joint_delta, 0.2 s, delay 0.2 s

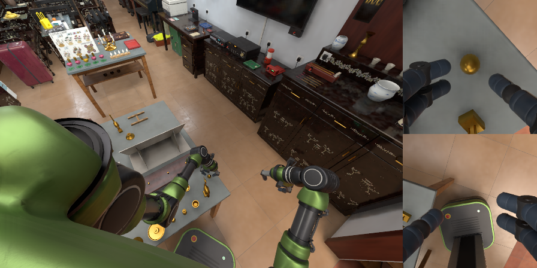R joints -5 1 127 39 -106 115, 463 -127 1146, 17 -2 -99, -9 -100 0, 53, tips 0 -36 145, 12 35 146, -12 34 146. L joints 4 4 74 41 -78 85, 483 180 860, 0 0 -100, 15 -99 0, 38, tips 0 28 146, 12 -27 147, -12 -27 147. Torso joints 822. Base. Head 28 53. Camera 99 35 1820, 53 28 -80, 47 -88 0

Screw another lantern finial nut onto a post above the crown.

R500500500500500500501i500500500m500500500 L498524406513554453499t500499500i500501500m500500500 B500500500
